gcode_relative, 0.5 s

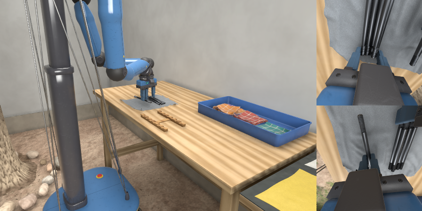R 362 -4 41, 0 5 -100, 98 17 1, 11. L 461 94 17, 0 -6 -100, -100 1 0, 48. Base. Camera -331 -1233 478, 52 79 -32, 84 -54 1

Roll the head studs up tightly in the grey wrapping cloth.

T1 G91 G1 X23.1 Y0.4 Z2.8 A0.0 B0.1 C-1.8 S5.9
T2 G91 G1 X0.0 Y0.0 Z0.0 A0.0 B0.0 C0.0 S48.2
